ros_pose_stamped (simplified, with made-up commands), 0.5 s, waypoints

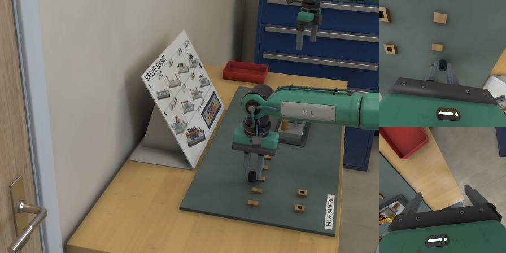R 704 -51 151, 0 0 -100, 0 -100 0, 110. L 491 719 42, 0 0 -100, 95 30 0, 20. Base. Camera -92 1880 837, 50 -74 -46, -82 -57 2
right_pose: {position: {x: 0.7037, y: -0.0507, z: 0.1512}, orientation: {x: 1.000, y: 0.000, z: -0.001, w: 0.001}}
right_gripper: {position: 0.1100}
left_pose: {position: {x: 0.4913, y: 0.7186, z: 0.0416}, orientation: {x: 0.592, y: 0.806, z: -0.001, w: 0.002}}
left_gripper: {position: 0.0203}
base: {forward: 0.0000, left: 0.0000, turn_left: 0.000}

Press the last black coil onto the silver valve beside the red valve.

right_pose: {position: {x: 0.7037, y: -0.0508, z: 0.1512}, orientation: {x: 1.000, y: 0.000, z: -0.001, w: 0.001}}
left_pose: {position: {x: 0.4910, y: 0.7183, z: 0.0648}, orientation: {x: 0.592, y: 0.806, z: 0.000, w: 0.002}}
left_gripper: {position: 0.0004}
